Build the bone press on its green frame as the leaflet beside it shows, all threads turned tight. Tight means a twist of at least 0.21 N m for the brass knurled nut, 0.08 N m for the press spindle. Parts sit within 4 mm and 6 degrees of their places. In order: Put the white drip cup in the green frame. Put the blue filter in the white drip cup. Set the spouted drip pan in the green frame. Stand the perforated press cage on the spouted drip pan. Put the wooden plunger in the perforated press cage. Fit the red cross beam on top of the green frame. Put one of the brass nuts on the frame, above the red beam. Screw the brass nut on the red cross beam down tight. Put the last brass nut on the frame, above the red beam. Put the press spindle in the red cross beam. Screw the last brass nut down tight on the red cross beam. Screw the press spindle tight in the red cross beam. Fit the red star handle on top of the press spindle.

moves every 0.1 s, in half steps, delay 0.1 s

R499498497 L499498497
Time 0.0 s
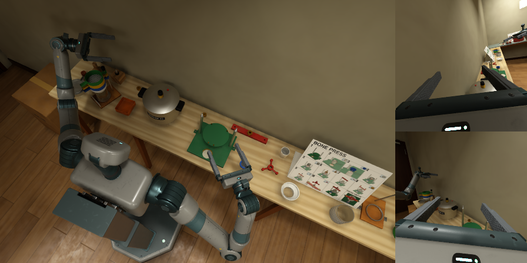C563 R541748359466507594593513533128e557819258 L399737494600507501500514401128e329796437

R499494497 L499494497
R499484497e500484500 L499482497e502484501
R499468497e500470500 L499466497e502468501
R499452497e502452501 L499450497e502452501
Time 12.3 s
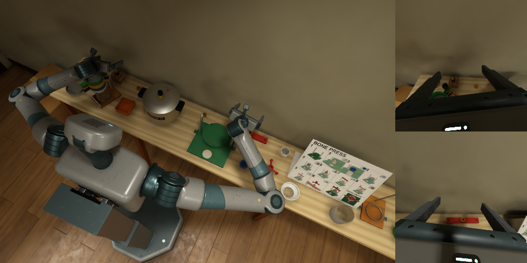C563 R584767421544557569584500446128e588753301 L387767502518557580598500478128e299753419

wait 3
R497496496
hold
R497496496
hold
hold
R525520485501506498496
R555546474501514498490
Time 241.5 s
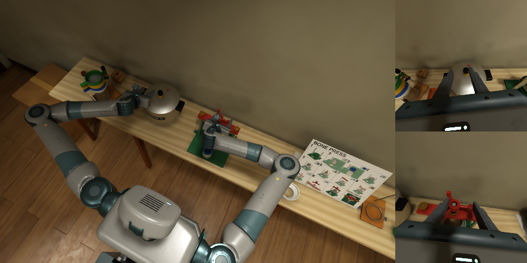C563 R550780416536557574590499457073e599726327 L446766450524558578596500471048e348723376

hold
hold
hold
R502498496500500500523
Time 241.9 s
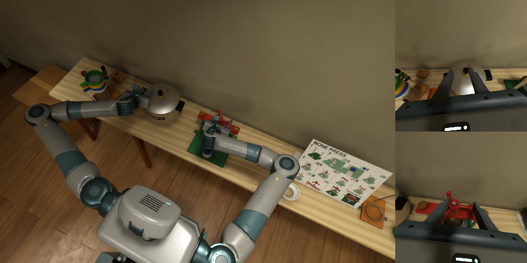C563 R550781417536557574590499457073e599726327 L446766450524558578596500471048e348723376

hold
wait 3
R499498497
hold
hold
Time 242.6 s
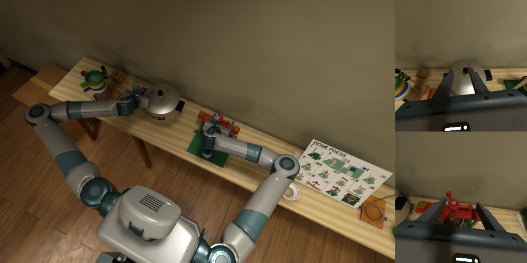C563 R550781416536557574590499457096e599726327 L446766450524558578596500471048e348723376

hold
R495472487
R490446475
R484420463
R482408455
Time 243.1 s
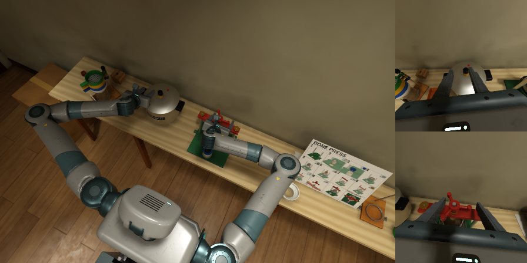C563 R548775414536557574590499457096e599722326 L446766450524558578596500471048e348723376

R480398450e503432495
R477392447e501426494
R474388443
R473390440
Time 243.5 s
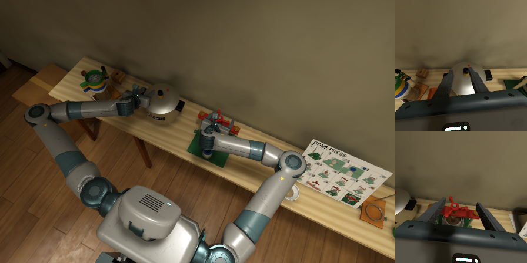C563 R545758406536557574590500457096e599711325 L446766450524558578596500471048e348723376

R475402446
R482418455
R488446470
hold
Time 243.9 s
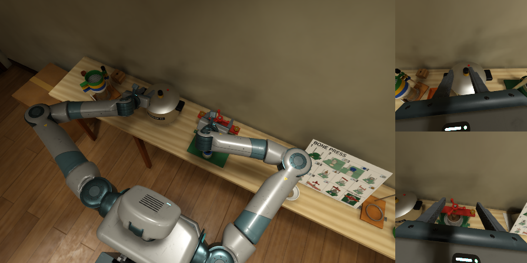C563 R541744398536557574590499457096e598701324 L446766450524558578596500471048e348723376

hold
hold
hold
hold
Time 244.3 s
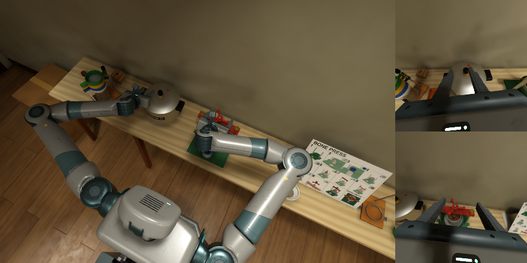C563 R541743398536557574590499457096e598700324 L447766450524558578596500471048e348723376

hold
hold
hold
hold
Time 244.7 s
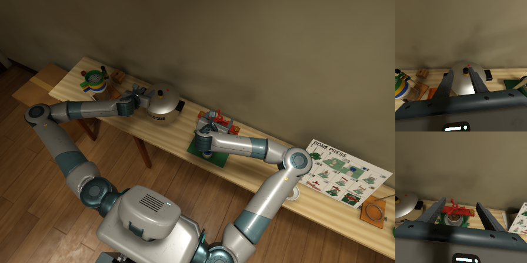C563 R541743398536557574590499457096e598700324 L446766450524558578596500471048e348723376

hold
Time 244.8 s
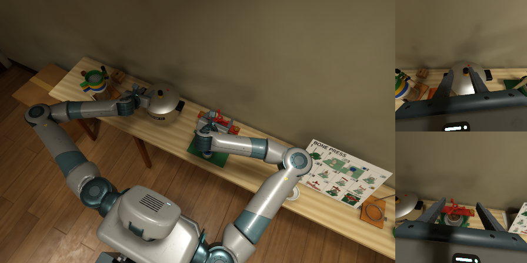C563 R541743398536557574590499457096e598700324 L446766450524558578596500471048e348723376

hold
hold
hold
R502498496
done
